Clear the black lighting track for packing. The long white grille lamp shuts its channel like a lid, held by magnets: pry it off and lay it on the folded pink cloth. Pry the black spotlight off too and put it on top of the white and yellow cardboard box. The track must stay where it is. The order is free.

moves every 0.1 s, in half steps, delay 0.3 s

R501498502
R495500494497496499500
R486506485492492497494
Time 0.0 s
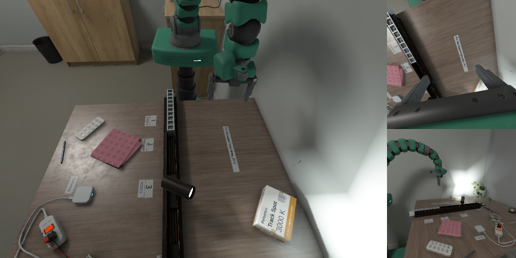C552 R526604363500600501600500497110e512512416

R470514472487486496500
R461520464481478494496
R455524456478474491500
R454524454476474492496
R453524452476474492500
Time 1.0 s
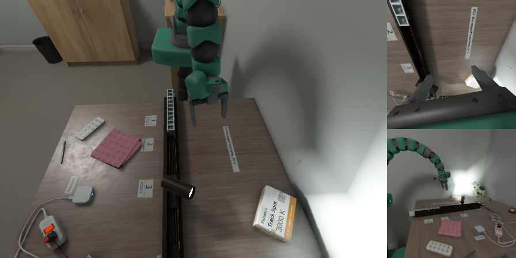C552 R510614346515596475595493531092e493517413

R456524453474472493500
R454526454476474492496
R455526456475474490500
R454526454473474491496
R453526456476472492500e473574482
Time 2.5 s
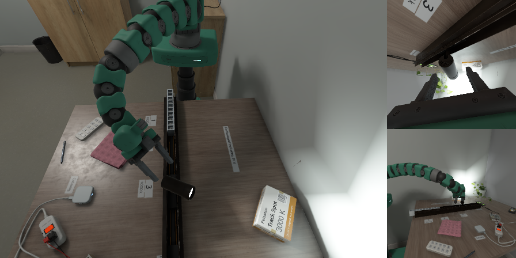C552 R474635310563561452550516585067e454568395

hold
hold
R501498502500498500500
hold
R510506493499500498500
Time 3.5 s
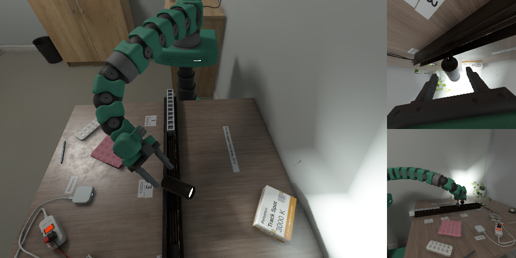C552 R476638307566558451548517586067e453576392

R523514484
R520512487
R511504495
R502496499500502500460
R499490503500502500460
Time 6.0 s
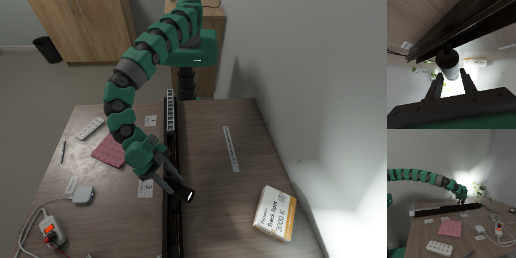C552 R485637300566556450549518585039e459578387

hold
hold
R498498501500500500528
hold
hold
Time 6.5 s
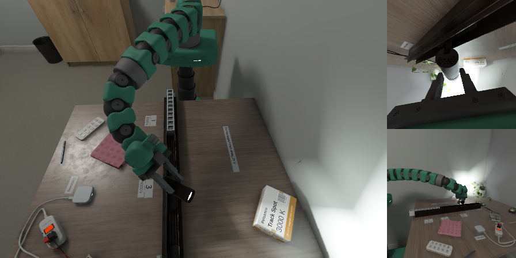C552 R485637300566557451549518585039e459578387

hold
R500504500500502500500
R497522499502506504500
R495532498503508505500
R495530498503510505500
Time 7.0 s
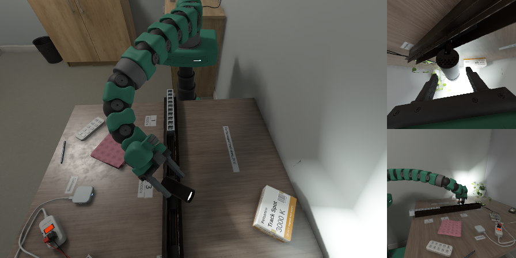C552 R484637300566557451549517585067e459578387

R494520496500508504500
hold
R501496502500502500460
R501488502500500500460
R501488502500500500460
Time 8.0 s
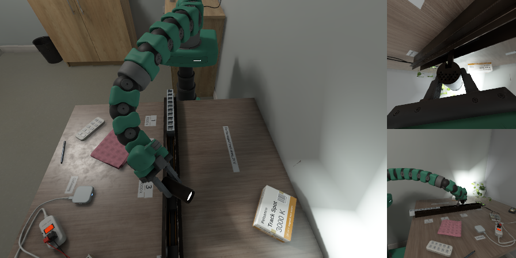C552 R483643300560560447554518582043e461579388

R499470503
hold
hold
hold
hold
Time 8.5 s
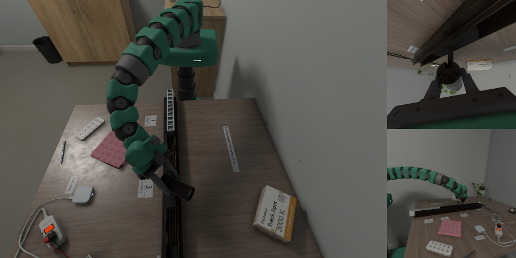C552 R483638300560560447554518582043e461575388

hold
R501470502
R503446501
R517430498500502500500
R536434495500506500500
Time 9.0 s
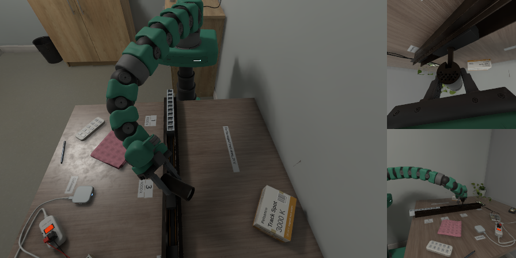C552 R483637300560560447554518582043e461574388

R566452489500512500500
R588474484498516501500
R604498483500516500500
R601494482500518500500
R602496484500518500500
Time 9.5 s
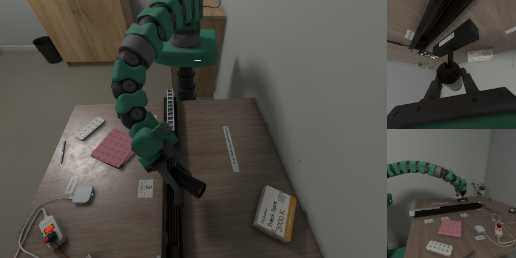C552 R493623297557560444559518579043e465561390

R602498484498518501500
R599498483500518500500
R601498482500518500500
R601498482500518500500
R602498484500518500500
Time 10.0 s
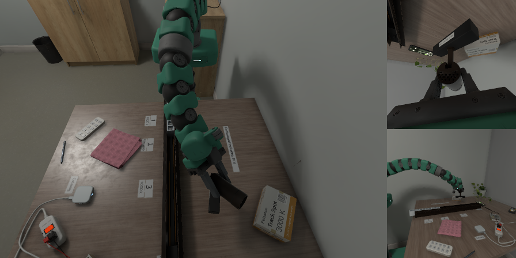C552 R520623292547560435571518568043e486556389

R599498483498518501500
R597500484498518501500
R596500485499516498500
R597496484499516498500
R585508486497516499500
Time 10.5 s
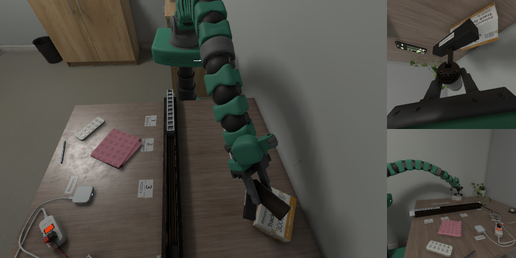C552 R547624287535561429581519556043e510556388

R572528488498514501500
R543534492497510499500
R520536499
R503520501
R504508503
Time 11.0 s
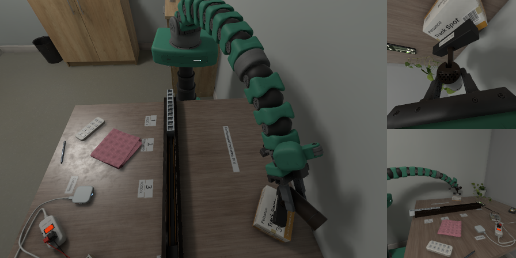C552 R569628283526561425587518545043e533569388

hold
hold
hold
R500500500
R498504501
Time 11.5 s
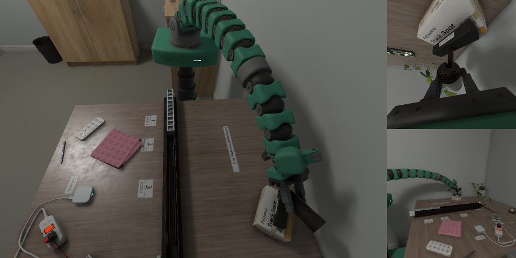C552 R570632283525560424588518544043e536575388

R499506503
R499506503
R501504502
R501506502500500500500
R501504502
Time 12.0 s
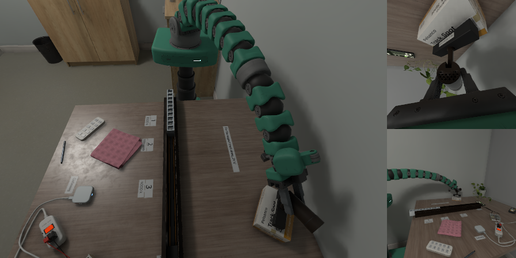C552 R570634283525560424588518544043e536576388

R498506501
R498504501
R501496502
hold
hold
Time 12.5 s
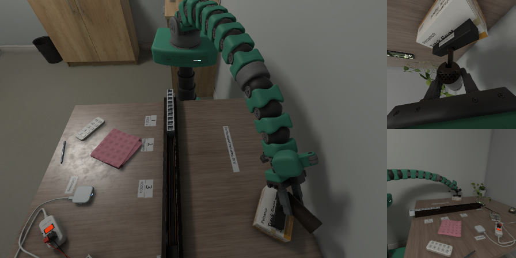C552 R570636283525560424588518544043e537578388

hold
hold
hold
R498496501500500500523
hold
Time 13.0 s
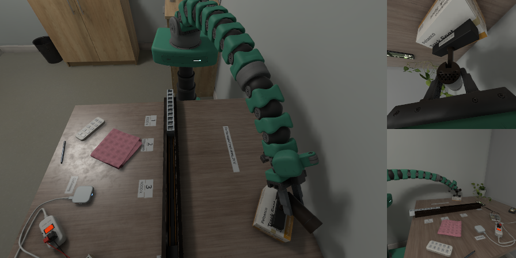C552 R570636283525561425588518544043e537578388

hold
hold
hold
hold
R498492505
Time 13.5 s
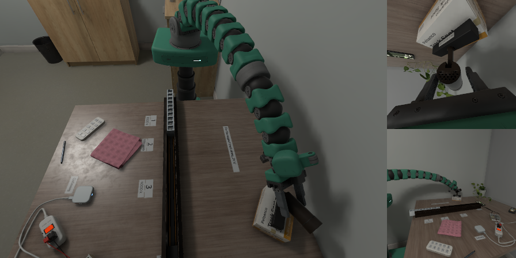C552 R570636282525561425588518544066e536578388

R494482519
R489468535
R484460548
R483454551
R482462545
R490474534
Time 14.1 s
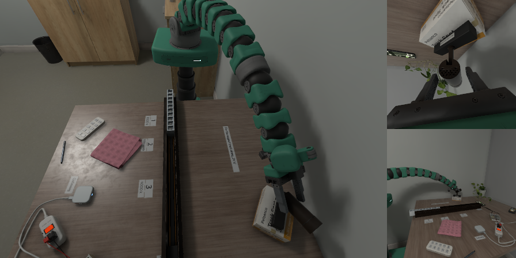C552 R568633286525560424588518544066e535570390

hold
R498496505
hold
hold
R485498519505502502500
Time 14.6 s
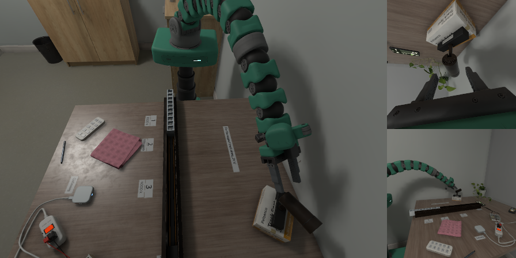C552 R566625296525560424588518544066e532556396

R467500541513506503497
R451496563519508502500
R441502577523510502500
R433508588527510504500e446468548
R433506593527510504500e440472546
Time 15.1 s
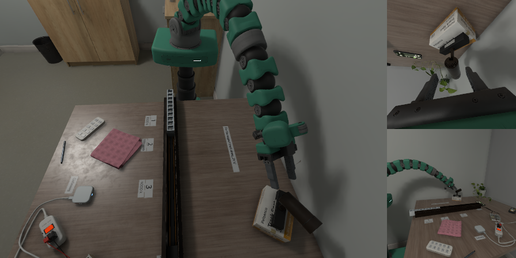C552 R562626300524564427588517543066e530554399

R433510593527510504500e432468534
R432510591528510506500e430458522
R430510592528510506497e427458519
R428506593527510504500
R431508593527510504500
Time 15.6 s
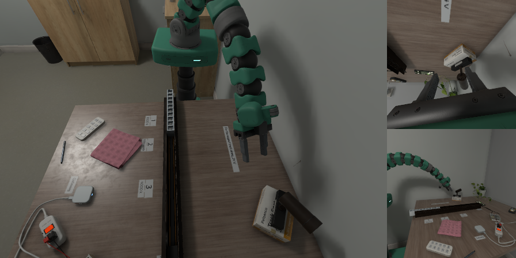C552 R546627322517578440592510539063e514545410

R433510593527510504500
R430510592527510504500
R431512593527508504500
R433510593527508504500e442480523
R432516595527510504497e444488522
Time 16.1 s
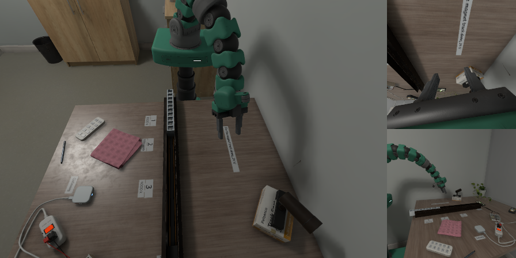C552 R529630346509590457595505532060e495536416

R431514593527510504500
R434512592526508503500
R434514590524508503500e447492525
R434516592524508503500e453492522
R433516593525510505500
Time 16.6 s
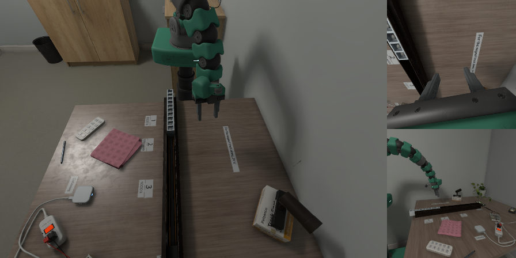C552 R511634370504597477597502525057e479532423

R434516594526510503500
R434516592524508503500
R434516590524508503500
R436516591524508503500e441520530
R434516590524508503500e440522533
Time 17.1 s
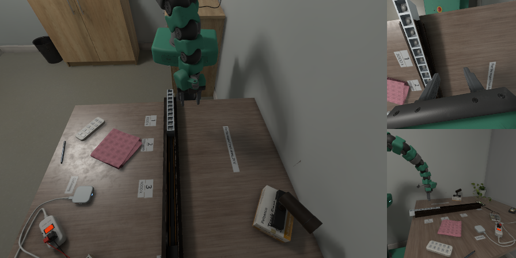C552 R494638394500600497598500517057e464531430

R437516588522508504500e446520530
R446516579520506503500
R458510559514504502500
R471506540510504502500
R484502522507502501500
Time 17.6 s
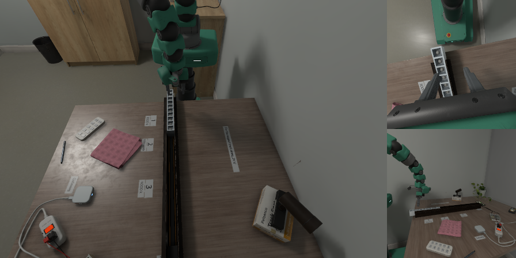C552 R477643418499599516599500510057e449535438

hold
hold
hold
R496512511
R491528518
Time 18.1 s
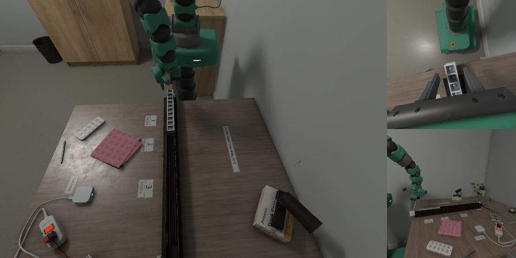C552 R471646427499597524600500508057e443537442

R490540521
R494542519
R497540515
R496536511e502524481
R498530510e503522483
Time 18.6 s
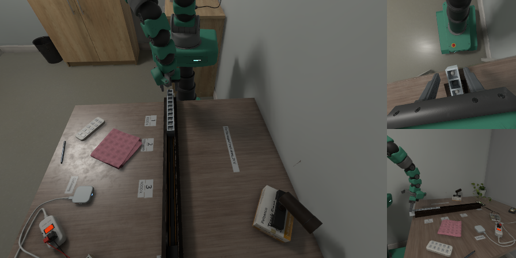C552 R469651430498597524600500508057e443539440

R497524508e503516485
R501512502e504508491
Re501504497
R501496502
R499496503500500500460
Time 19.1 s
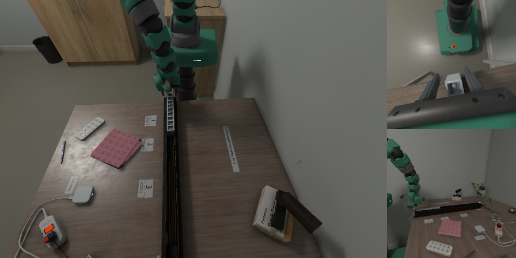C552 R469661433498597525600500508057e444545435

R501498502500500500460
R500498500500500500460
R500498500500500500470
hold
R500504500
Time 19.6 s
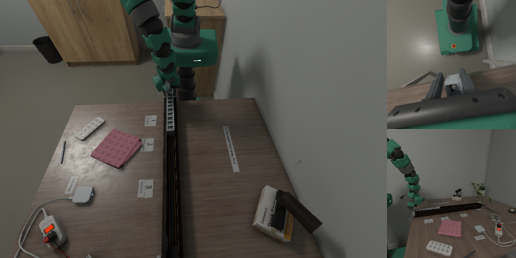C552 R469661433498597524600500508031e444545435

R500510500
R500516500496500500500
R501522497491500500500
R500526496485500501500
R500528496479500499500
R504526498482500500500e569484463
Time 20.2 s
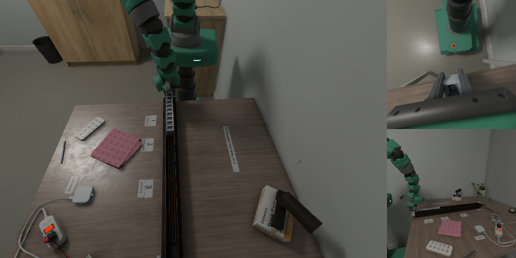C552 R469661433499597523600500508031e444545434

R502526499485500501500e596484451
R497524499489500501500e591492454
Re567504464
hold
hold
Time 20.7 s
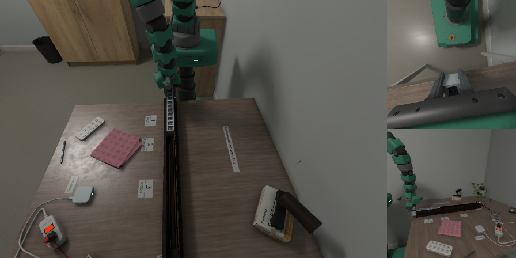C552 R469663432500599510600499508031e452539432

hold
hold
R496516502
R496518502
R498520501
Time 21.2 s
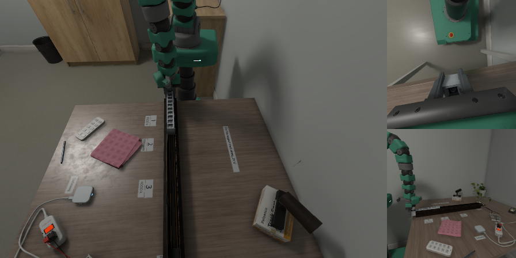C552 R469664432500600506600499509031e460538430

R498520501
hold
hold
hold
R497490499
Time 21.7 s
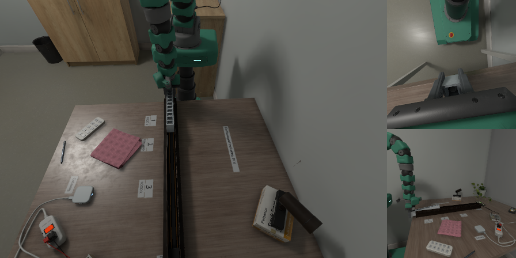C552 R469665432500600506600500509031e463538428

R497462499508502503500
R499430498504502500500e443458560
R499414498503500501500e463446568
R489414492503500501500e455458570
R476420479504500500500
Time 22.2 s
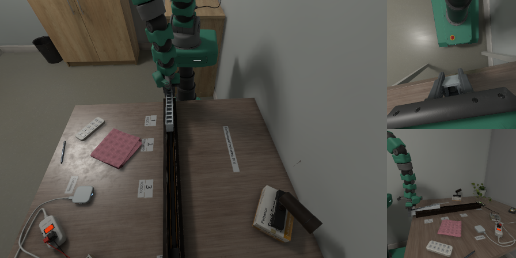C552 R469660432499599511600500508031e454538433

R453454456504500500500
R432490436505500502500
R423512427504500503500
R422514425500498504500
R421514428499498503500
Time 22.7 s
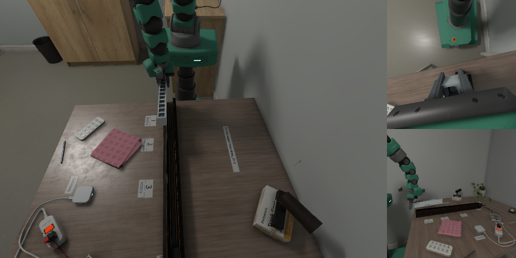C552 R461643426500599516600499508031e441530448

R420514426499498503500
R419514425500498504500
R419514425500498504500
R419514425500498504500
R421514428500498504500e515512407
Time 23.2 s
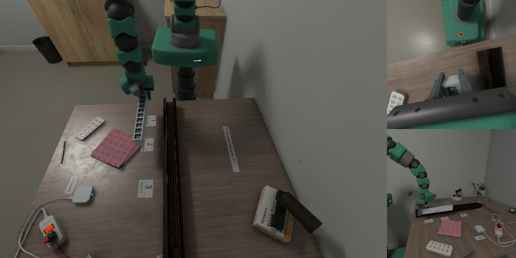C552 R441648408500598521600498508031e434539438

R431524430e509518403
R441540440499498503500e507542420
R460546457
R478546480
R491542491496498502500
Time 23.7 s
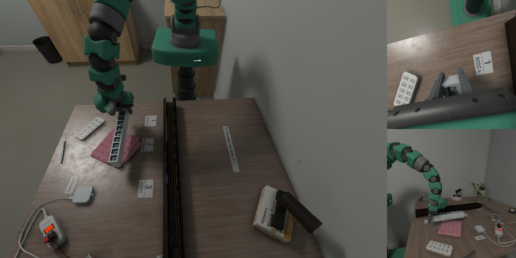C552 R421654390499597525600499508031e437546417

R498532496
R500514500
hold
R500502500
hold
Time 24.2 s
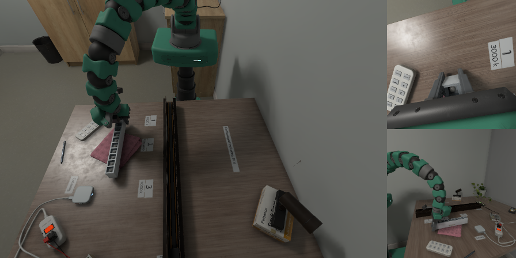C552 R417665386498597523600500508031e438557408

R500496500500500500500
hold
hold
R500498500
hold
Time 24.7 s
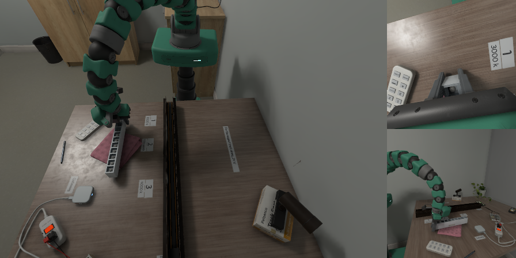C552 R417665386499597522600499508031e437557409

hold
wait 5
R501498502500500500525
hold
hold
hold
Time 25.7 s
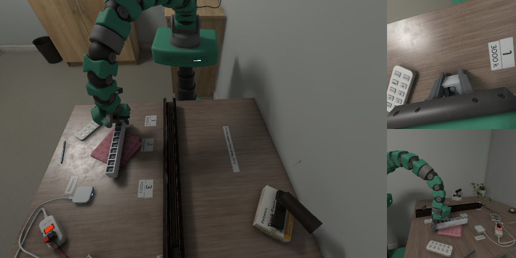C552 R417665386498597523600500508031e437557409

R499490498
R499472494503500501500
R500452491
R502428490497500499500
R502410490493500499500
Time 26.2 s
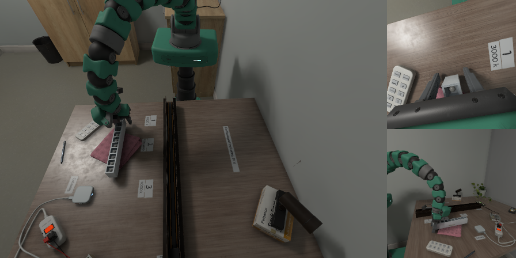C552 R417664385498597523600500508056e437556409

R501404493490500498500
R501410493488500499500
R499428498490500498500
R499450498493500499500
R498476501
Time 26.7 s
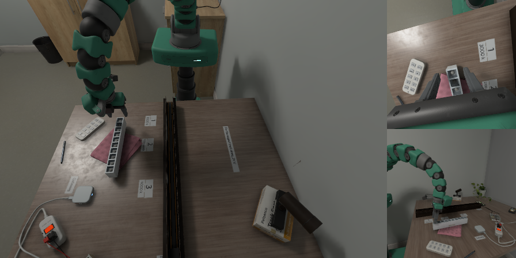C552 R417645382498598519600500508056e437542414

hold
R500498500500500500500
hold
hold
hold
